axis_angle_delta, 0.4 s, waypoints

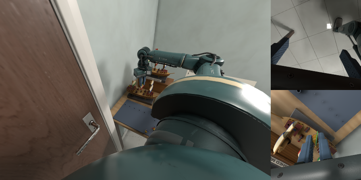R 382 -477 234, 1 0 -100, 36 93 0, 13. L 76 426 76, -1 1 -100, -1 -100 -1, 110. Base. Head -49 41. Camera 84 -63 621, 49 -57 -66, -75 -66 0

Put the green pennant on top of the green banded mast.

right position: 4.5 -1.4 3.6; rotation: -0.01 0.00 -1.00 30.0; gripper: 0.9
left position: 0.0 0.0 0.0
base: 0.0 0.0 0.0
